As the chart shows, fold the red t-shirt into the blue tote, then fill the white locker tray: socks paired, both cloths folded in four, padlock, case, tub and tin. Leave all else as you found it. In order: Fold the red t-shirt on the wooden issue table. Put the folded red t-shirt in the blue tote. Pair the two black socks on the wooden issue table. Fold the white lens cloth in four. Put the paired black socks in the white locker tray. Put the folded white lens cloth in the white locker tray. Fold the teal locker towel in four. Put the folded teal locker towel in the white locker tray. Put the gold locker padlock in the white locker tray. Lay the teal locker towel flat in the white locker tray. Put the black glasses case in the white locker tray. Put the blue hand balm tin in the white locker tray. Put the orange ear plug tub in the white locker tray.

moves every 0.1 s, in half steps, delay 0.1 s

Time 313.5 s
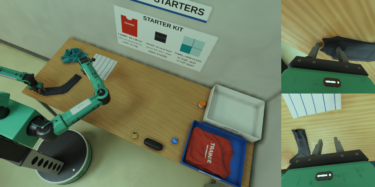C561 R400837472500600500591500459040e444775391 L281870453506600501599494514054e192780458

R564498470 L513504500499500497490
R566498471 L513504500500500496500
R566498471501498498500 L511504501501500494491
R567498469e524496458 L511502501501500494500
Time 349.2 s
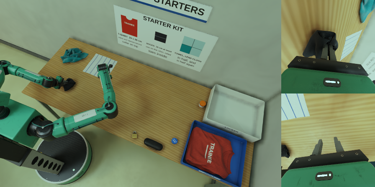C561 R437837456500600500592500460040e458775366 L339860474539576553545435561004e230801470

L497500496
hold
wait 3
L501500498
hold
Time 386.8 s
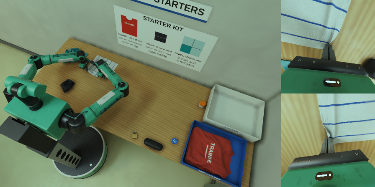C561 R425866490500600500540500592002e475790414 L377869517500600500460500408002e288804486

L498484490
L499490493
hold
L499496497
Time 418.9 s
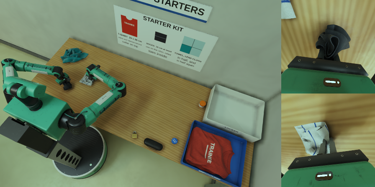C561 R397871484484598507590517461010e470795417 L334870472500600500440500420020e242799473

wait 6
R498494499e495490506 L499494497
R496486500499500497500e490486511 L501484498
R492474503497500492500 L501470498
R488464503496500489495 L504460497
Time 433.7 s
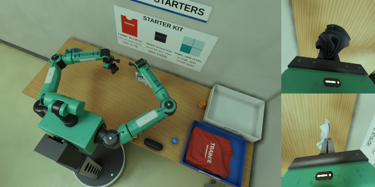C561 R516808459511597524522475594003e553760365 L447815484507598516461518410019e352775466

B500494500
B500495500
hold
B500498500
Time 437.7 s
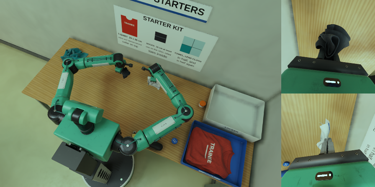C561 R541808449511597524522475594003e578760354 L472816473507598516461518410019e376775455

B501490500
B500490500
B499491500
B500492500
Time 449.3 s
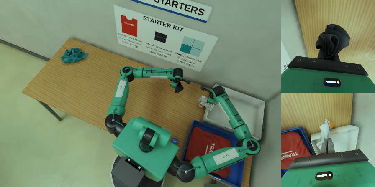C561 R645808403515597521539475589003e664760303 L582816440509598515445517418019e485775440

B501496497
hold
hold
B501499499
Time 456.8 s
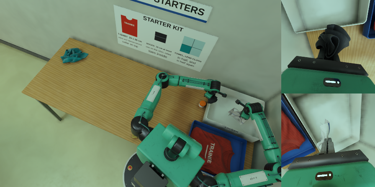C561 R702808375519595524551470581003e696761269 L651819418516597517434523429019e549777427

R546496515508500497500 L578516503511502492500
R545496517508500497500 L578516503509502491500
R545498517508500497500e499506513 L578516503509502491500
R545498517508500497500e499506513 L578516503509500491500
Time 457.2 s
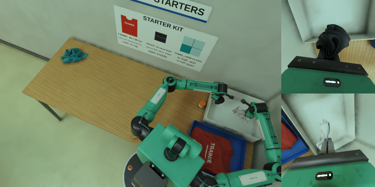C561 R712808378520594529550465579003e696763270 L668823419521595523435531430019e562778420

R545496517508500497500e498504514 L575516504511500492500
R545498517509500495500 L573516505511502492500
R544498518509500495500 L568520505509502491500
R543500522509502495500 L556532508508500493500
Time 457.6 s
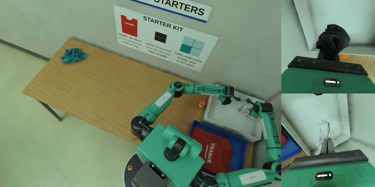C561 R722809382522591534549459577003e696764271 L684827420525593528436538433019e574779410

R542500528511502494500 L540544510508500493500
R543504531512500492500 L527554513506502492500e528524469
R542506533513500491500 L517560515505502494500
R541504535513500491500 L516560514505500494500
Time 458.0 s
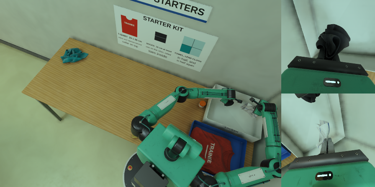C561 R732810388526588540548452574003e695766275 L692838422529590531438543434019e582783402

R540504532513500491500 L514560513505500494500
R537504530511500492500 L511556510
R529506527511502492500 L507552508504500497500
R519508525510502493500 L505544504
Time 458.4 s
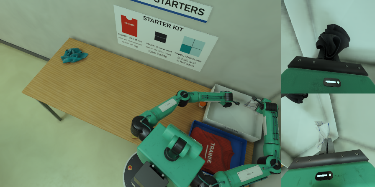C561 R741811395531583547545443569003e694770280 L696851424531589533439546435019e585790397

R512510521509500495500 L499540502
R511508518509500495500e494510522 L498536499
R511508518507500494500 L497538501
R511508518507500494500 L498538499
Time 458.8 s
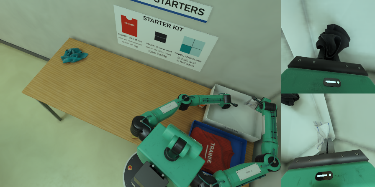C561 R745814399534578552543438565003e693772283 L697860425532589534439546435019e587794391

R509508518507500494500 L497534501
R507506514506500496500 L497526501504500497500
R505504509504500497500 L496516500
R500500504504500497500 L495506497
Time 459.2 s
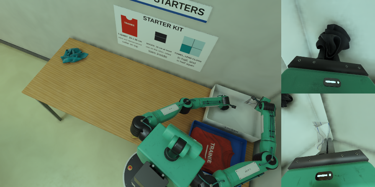C561 R747816403536575556541434563003e692774286 L697867425532588535440547436019e590798386

hold
L495500497500500500500
hold
hold
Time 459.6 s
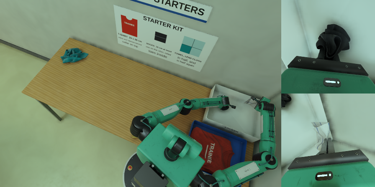C561 R748816403536574556540433562003e692775286 L697867425532588535440547436019e591798384

hold
hold
R495496502
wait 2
R496496500
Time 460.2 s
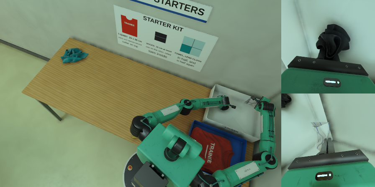C561 R747816404536574556540433562003e692775286 L697867425532588535440547436019e591798383

hold
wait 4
L495498497500500500510
L495496497
L493494497501500498510
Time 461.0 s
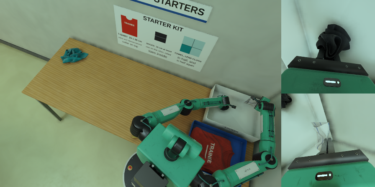C561 R747816404536574556540433562003e692775286 L698867426531589534439546435029e591798383

L493496497
L492494498498500499511
L492492498
L493494497500500500512
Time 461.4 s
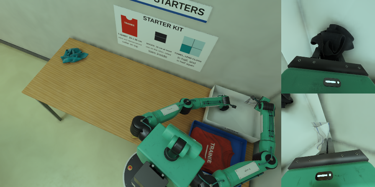C561 R747816404536574556540433562003e692775286 L698866426532588534440547435042e591798385

L493492497
L492494498500500500506
L492484498
L491474496
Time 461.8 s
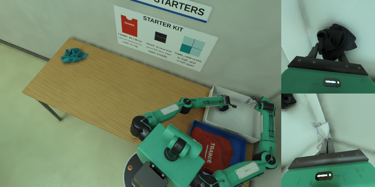C561 R747816404536574556540433562003e692775286 L697865425531589534440546435060e590797385

L488460492
L486454491501500498503
L486452491e489478528
L488452492e495472520
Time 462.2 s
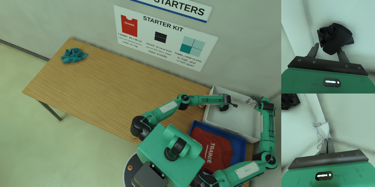C561 R747816404536574556540433562003e692775286 L696857424532588535440547436063e587795392

L488452492e497474516
L485452491497500501500
L470452488496500505500
L457450484492500507495
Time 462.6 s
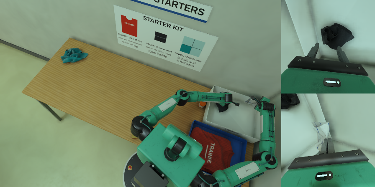C561 R747816404536574556540433562003e692775286 L694848422532589534440546435063e584789398

L446450479489500510500
L438450478485500513497
L434450476485500513500
L431450477485500513496
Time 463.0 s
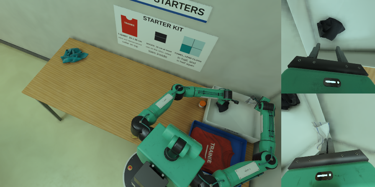C561 R747816404536574556540433562003e692775286 L683838419525593527437536432055e576785407

L433450478487500514500
L437452479487500514500
L449464481489500510500
L465474486492500507500e491486509
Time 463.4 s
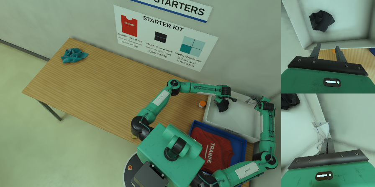C561 R747816404536574556540433562003e692775286 L670828414517597518434525429051e569781415

L481486493496500505500
hold
L496500498
hold
hold
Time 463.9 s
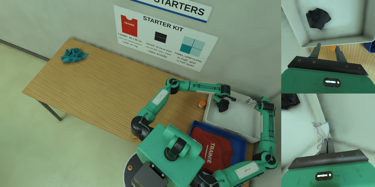C561 R747816404536574556540433562003e692775286 L667826413514598516433521429051e567779417

hold
L496498500
L494498499
hold
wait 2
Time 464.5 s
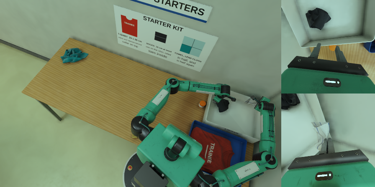C561 R747816404536574556540433562003e692775286 L667826413514598516433521429051e566779417

L504504495501500498496
L511512490501500498489
L524524482504500497500
L533532476504500495493
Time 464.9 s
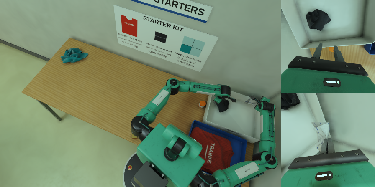C561 R747816404536574556540433562003e692775286 L669828412515598516433522429040e567779416

L538538471504500495500
L539538469505500494492
L539538469505500494500
L538538471505500494493
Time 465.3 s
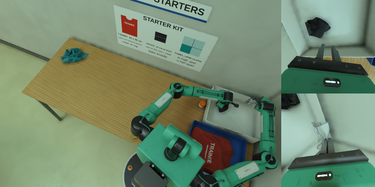C561 R747816404536574556540433562003e692775286 L678836406518596519434526429025e574783410

L532542473504500495500
L528546478506500496492
L519552487504500495500e522524471
L511558492504500495496e515526478
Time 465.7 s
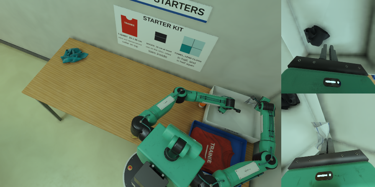C561 R747816404536574556540433562003e692775286 L685845401521595523435531431010e580788403

L506558496
L504556495502500496495
L502544496
L501528498501500498500
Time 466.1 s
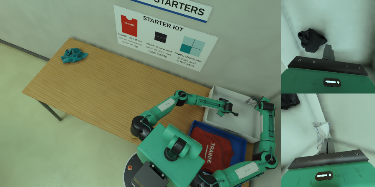C561 R747816404536574556540433562003e692775286 L687858400523594524436533431000e582794399

L499512497
hold
hold
hold
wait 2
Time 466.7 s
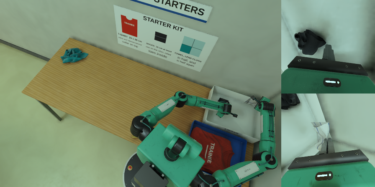C561 R747816404536574556540433562003e692775286 L687861399523594525436534431000e582796398

hold
L497496501e501526487
Le500544482
Le499550478
L498498499503500499500e500546476
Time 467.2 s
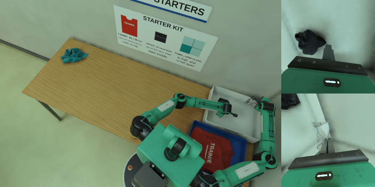C561 R747816404536574556540433562003e692775286 L687861399523594524436533431000e582800397

Le499544473
L498502499e503534475
L498506499
L498514499
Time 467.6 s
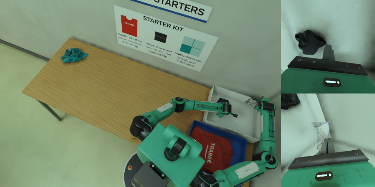C561 R747816404536574556540433562003e692775286 L687861399523594525436534431000e581809393

L500522500
L502528501
L504526502
L505518509501500498500
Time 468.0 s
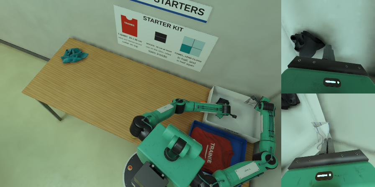C561 R747816404536574556540433562003e692775286 L688867400523594525436534431000e581811391

L509508519502500496500
L510502527504500495500
L511498529504500495500
L510496531504500495500
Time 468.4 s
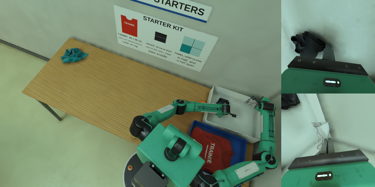C561 R747816404536574556540433562003e692775286 L691869403525593527437537432000e583811389

L512496532504500495500
L512496530504500495500
L511496529505500494500
L509496528505500494500
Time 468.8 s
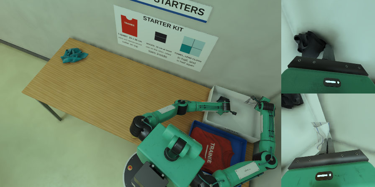C561 R747816404536574556540433562003e692775286 L694869410527591530438540433000e585809387

L508496530506500496500
L509496528504500495500
L509496524504500495500
L506496525504500497500
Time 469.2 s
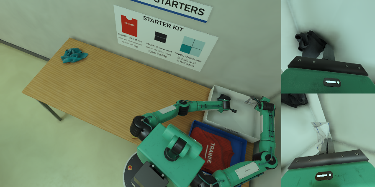C561 R747816404536574556540433562003e692775286 L696869416530589533439545434000e587807385

L508496526504500495500
L511496525504500495500
L508496526504500495500
L503494517
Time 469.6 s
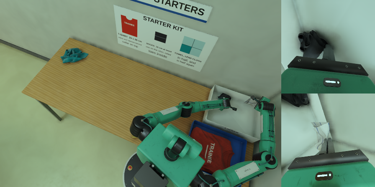C561 R747816404536574556540433562003e692775286 L700869422533588535440548436000e591803380

L495494511504500497500e512490475
L490494507504500497500e495512502
L485496508e493516510
L488494503e501502498
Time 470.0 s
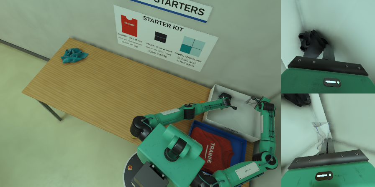C561 R747816404536574556540433562003e692775286 L701869425534587536441550437000e595800374

hold
hold
hold
hold
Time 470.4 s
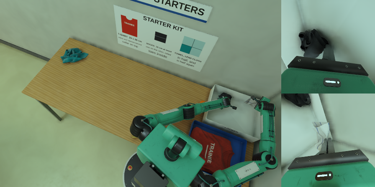C561 R747816404536574556540433562003e692775286 L700868425534587537441550437000e595801375

hold
hold
hold
hold
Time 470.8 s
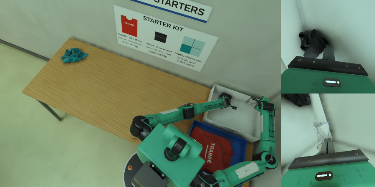C561 R747816404536574556540433562003e692775286 L700868425534587537441550437000e595801375

hold
hold
hold
hold
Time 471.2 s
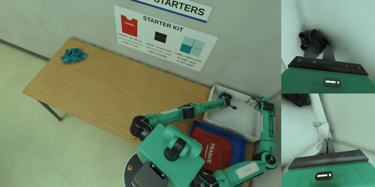C561 R747816404536574556540433562003e692775286 L700868425534587537441550437000e595801375

hold
hold
hold
hold
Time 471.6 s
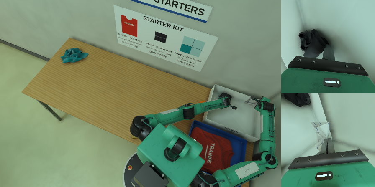C561 R747816404536574556540433562003e692775286 L700868425534587537441550437000e595801375

hold
hold
hold
hold
hold
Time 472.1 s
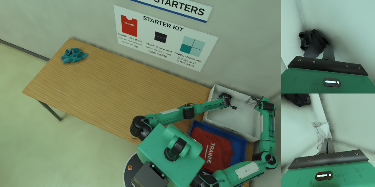C561 R747816404536574556540433562003e692775286 L700868425534587537441550437000e595801375

R498502504 L490490493
R502508510503500499500 L487484490497500501500
R505518518504500497500 L483478485496500503500
R507524523506500496500 L479470479496498505500
